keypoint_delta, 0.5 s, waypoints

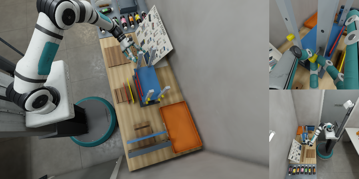R 41 778 479, 64 44 -63, -67 72 -17, 10, tips 0 -13 146, 96 -31 142, 7 10 144, -8 11 146, -89 -29 145. Base. Camera 1026, 3 95 31, 100 -3 0

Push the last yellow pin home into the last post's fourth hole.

R502501494493508499506494502t500526481i500500500m489482487r512480484l500500500 B500500500
